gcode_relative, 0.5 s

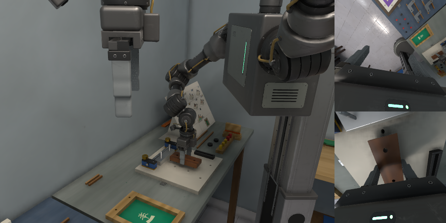R 260 -230 53, 0 0 -100, -52 -85 0, 57. L 428 477 586, 0 0 -100, 0 -100 0, 110. Base. Camera 381 856 703, -3 -93 -36, -100 2 2

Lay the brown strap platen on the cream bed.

T1 G91 G1 X0.6 Y0.4 Z-8.7 A0.0 B0.0 C0.0 S47.6
